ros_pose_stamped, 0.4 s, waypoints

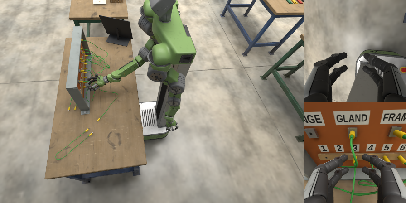R 583 -44 949, 94 2 -33, 2 -100 0, 34, tips 18 -25 146, 18 25 146, -18 25 147, -18 -25 147. L -147 275 571, -27 11 -96, 96 1 -27, 40, tips 18 28 147, 18 -28 147, -18 -28 147, -18 28 147. Base. Camera 259 804 2112, -14 -48 -87, -99 14 8
right_pose: {position: {x: 0.5825, y: -0.0443, z: 0.9490}, orientation: {x: -0.816, y: -0.010, z: -0.577, w: 0.006}}
right_gripper: {position: 0.0338}
right_thumb: {thumb_x: 0.0185, thumb_y: -0.0251, thumb_z: 0.1463}
right_index: {index_x: 0.0184, index_y: 0.0248, index_z: 0.1463}
right_middle: {middle_x: -0.0184, middle_y: 0.0252, middle_z: 0.1467}
right_ring: {ring_x: -0.0184, ring_y: -0.0254, ring_z: 0.1467}
left_pose: {position: {x: -0.1466, y: 0.2748, z: 0.5708}, orientation: {x: -0.703, y: -0.696, z: 0.058, w: 0.137}}
left_gripper: {position: 0.0399}
left_thumb: {thumb_x: 0.0184, thumb_y: 0.0278, thumb_z: 0.1466}
left_index: {index_x: 0.0184, index_y: -0.0280, index_z: 0.1466}
left_middle: {middle_x: -0.0184, middle_y: -0.0280, middle_z: 0.1466}
left_ring: {ring_x: -0.0184, ring_y: 0.0279, ring_z: 0.1466}
base: {forward: 0.0000, left: 0.0000, turn_left: 0.000}

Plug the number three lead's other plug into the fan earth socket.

right_pose: {position: {x: 0.5474, y: -0.0445, z: 0.9585}, orientation: {x: -0.816, y: -0.010, z: -0.578, w: 0.006}}
right_gripper: {position: 0.0339}
right_thumb: {thumb_x: 0.0185, thumb_y: -0.0252, thumb_z: 0.1463}
right_index: {index_x: 0.0184, index_y: 0.0249, index_z: 0.1463}
right_middle: {middle_x: -0.0184, middle_y: 0.0246, middle_z: 0.1467}
right_ring: {ring_x: -0.0184, ring_y: -0.0253, ring_z: 0.1473}
left_pose: {position: {x: -0.1472, y: 0.2747, z: 0.5708}, orientation: {x: -0.703, y: -0.696, z: 0.058, w: 0.138}}
left_gripper: {position: 0.0403}
left_thumb: {thumb_x: 0.0184, thumb_y: 0.0280, thumb_z: 0.1466}
left_index: {index_x: 0.0184, index_y: -0.0284, index_z: 0.1462}
left_middle: {middle_x: -0.0184, middle_y: -0.0284, middle_z: 0.1462}
left_ring: {ring_x: -0.0184, ring_y: 0.0283, ring_z: 0.1462}
